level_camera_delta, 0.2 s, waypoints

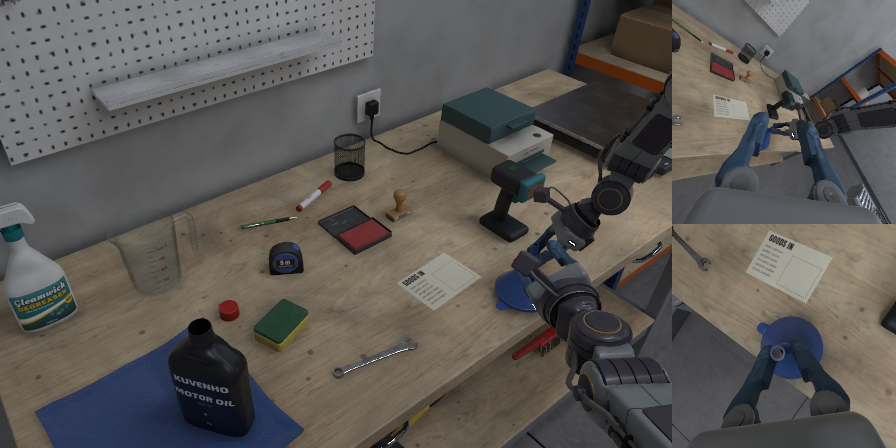R 382 736 843, -55 83 6, 11 0 99, 15. L 276 531 598, -6 16 98, 85 -51 14, 34. Base. Camera 846, 0 62 79, 100 1 0

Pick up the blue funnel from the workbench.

R492458495497501502485 L500500500 B500500500
